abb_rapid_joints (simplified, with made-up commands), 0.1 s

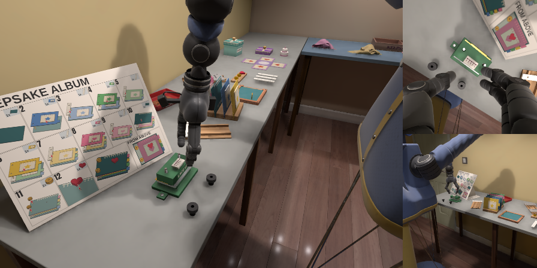R joints 119 8 -121 126 -55 2 -101, 564 70 116, 12 2 -99, 56 -83 5, 54, tips 0 -42 177, 15 33 178, -15 34 178. Torso joints 661. Base. Camera 303 552 509, 36 -77 -54, -90 -43 1
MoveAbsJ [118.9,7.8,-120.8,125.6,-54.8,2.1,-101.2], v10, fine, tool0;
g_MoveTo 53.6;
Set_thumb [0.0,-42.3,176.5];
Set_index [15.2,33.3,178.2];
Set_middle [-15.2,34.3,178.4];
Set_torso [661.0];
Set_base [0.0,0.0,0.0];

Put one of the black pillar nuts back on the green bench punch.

MoveAbsJ [119.8,7.9,-121.3,127.7,-53.4,2.6,-108.3], v150, fine, tool0;
g_MoveTo 37.0;
Set_thumb [0.0,-30.3,176.5];
Set_index [15.2,28.3,178.2];
Set_middle [-15.2,28.3,178.4];
Set_base [-0.1,0.0,0.0];
